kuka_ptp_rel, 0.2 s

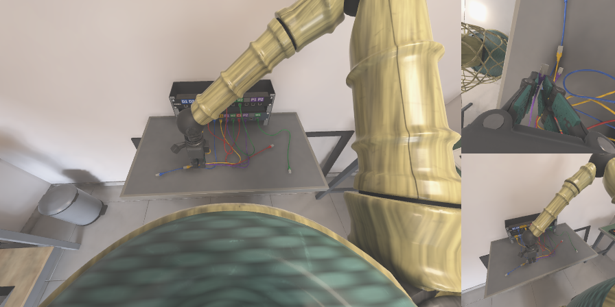R joints 121 9 54 123 -77 -47 10, 502 110 98, 1 5 -100, 100 0 1, 11. Torso joints 736. Base. Head -3 54. Camera 124 -4 675, 59 -3 -81, -5 -100 0

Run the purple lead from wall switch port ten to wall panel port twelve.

PTP_REL {A1 4.43, A2 5.98, A3 -1.94, A4 3.50, A5 1.87, A6 0.99, A7 8.86}
GRIP(0.4)
